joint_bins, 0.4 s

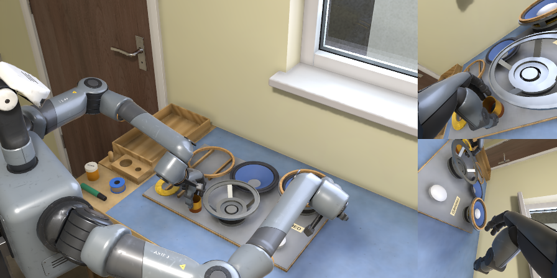R joints 45 70 -37 85 101 -45 -77, 718 -349 189, 62 -11 -78, 23 97 5, 67, tips 17 5 124, 27 88 125, 6 89 125, -13 40 66. L joints 77 40 -82 100 -133 90 -71, 519 33 58, 0 0 -100, -87 -49 0, 42, tips 17 -17 124, 26 -75 125, 6 -75 125, -13 -40 67. Torso joints 638. Base. Camera -146 -1007 1193, 46 66 -59, 80 -60 -4

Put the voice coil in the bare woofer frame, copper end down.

128 128 128 128 128 128 128 178 128 128 128 128 128 128 128 128 128 128 128 128 128 128 128 128 128 128 128 91 128 127 128 128 129 128 128 131 128 128 128 128 128 128 128 128
